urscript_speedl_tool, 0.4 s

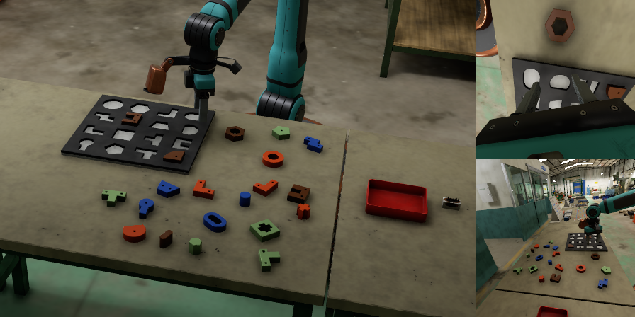R -39 973 1699, -1 100 0, 20 0 -98, 62. Camera 1040, 3 55 84, 100 -6 0

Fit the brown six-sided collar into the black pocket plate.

speedl(in_tool([0.150, 0.056, 0.026, -0.02, 0.00, -0.34]), a=5)
rq_move(111)
